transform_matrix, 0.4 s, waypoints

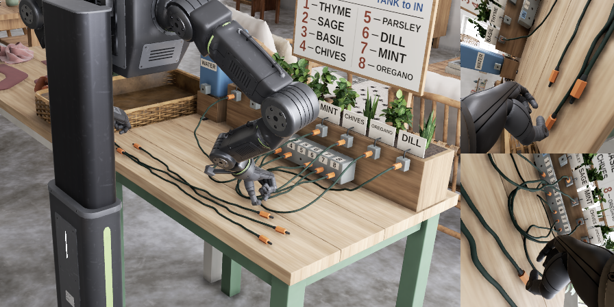R 262 -272 31, 12 -39 -92, 96 28 1, 9, tips 15 24 90, 14 55 92, 5 37 62, -8 33 55, -18 33 50. L 196 355 33, 7 40 -91, -99 17 0, 9, tips 15 -24 90, 14 -54 92, 5 -36 63, -8 -34 56, -18 -33 50. Base. Camera -812 -1364 826, 60 69 -39, 76 -64 4
right matrix: -0.252 0.961 0.117 0.262 0.880 0.278 -0.386 -0.272 -0.403 0.006 -0.915 0.031; gripper: 0.009; thumb: 0.015 0.024 0.090; index: 0.014 0.055 0.092; middle: 0.005 0.037 0.062; ring: -0.008 0.033 0.055; little: -0.018 0.033 0.050
left matrix: -0.157 -0.985 0.066 0.196 -0.901 0.170 0.399 0.355 -0.404 0.003 -0.915 0.033; gripper: 0.009; thumb: 0.015 -0.024 0.090; index: 0.014 -0.054 0.092; middle: 0.005 -0.036 0.063; ring: -0.008 -0.034 0.056; little: -0.018 -0.033 0.050
base: 0.000 0.000 0.000

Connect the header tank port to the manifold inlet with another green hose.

right matrix: -0.241 0.965 0.102 0.254 0.881 0.261 -0.395 -0.273 -0.408 -0.005 -0.913 0.016; gripper: 0.004; thumb: 0.015 0.028 0.089; index: 0.015 0.050 0.090; middle: 0.005 0.036 0.062
left matrix: -0.106 -0.993 0.043 0.190 -0.909 0.114 0.402 0.352 -0.404 0.003 -0.915 0.017; gripper: 0.004; thumb: 0.015 -0.027 0.089; index: 0.015 -0.050 0.090; middle: 0.005 -0.036 0.062; ring: -0.008 -0.034 0.055
